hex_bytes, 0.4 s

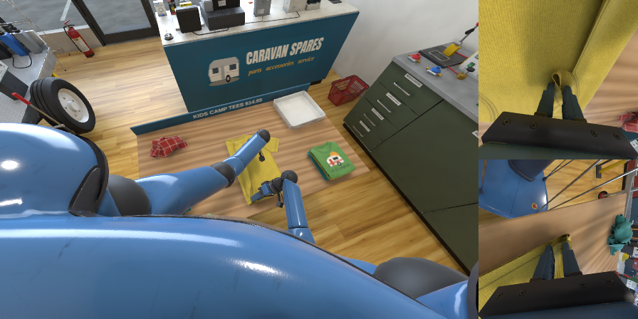R 85 843 215, -63 74 -22, -70 -67 -25, 20. L 41 844 493, -33 94 14, -91 -27 -31, 20. Base. Head 15 62. Camera 868, 0 88 47, 100 0 0

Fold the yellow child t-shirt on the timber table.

7FB8107E5800800800C857FE80D7EA800800800C9E800800800800800
